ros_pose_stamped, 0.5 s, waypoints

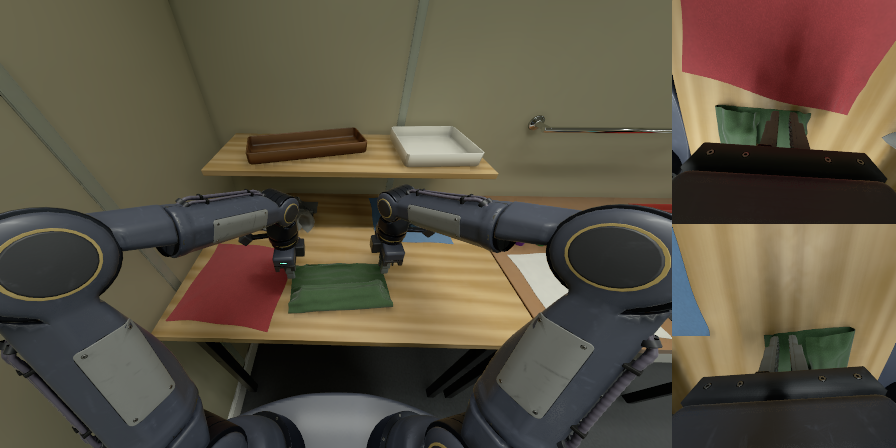R 445 -134 36, 0 0 -100, -100 -6 0, 14. L 429 123 35, 0 0 -100, 100 6 0, 14. Base. Head 0 42. Camera 56 0 550, 74 0 -67, 0 -100 0
right_pose: {position: {x: 0.4452, y: -0.1344, z: 0.0356}, orientation: {x: -0.729, y: 0.685, z: -0.001, w: 0.001}}
right_gripper: {position: 0.0138}
left_pose: {position: {x: 0.4289, y: 0.1233, z: 0.0352}, orientation: {x: -0.685, y: -0.729, z: -0.001, w: 0.002}}
left_gripper: {position: 0.0140}
base: {forward: 0.0000, left: 0.0000, turn_left: 0.000}
head: {pan: -0.001, tilt: 0.735}

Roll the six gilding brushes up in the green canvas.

right_pose: {position: {x: 0.4642, y: -0.1358, z: 0.0332}, orientation: {x: -0.729, y: 0.685, z: -0.001, w: 0.001}}
right_gripper: {position: 0.0248}
left_pose: {position: {x: 0.4556, y: 0.1251, z: 0.0335}, orientation: {x: -0.685, y: -0.729, z: 0.000, w: 0.001}}
left_gripper: {position: 0.0250}
base: {forward: 0.0002, left: 0.0002, turn_left: 0.000}
head: {pan: -0.001, tilt: 0.736}
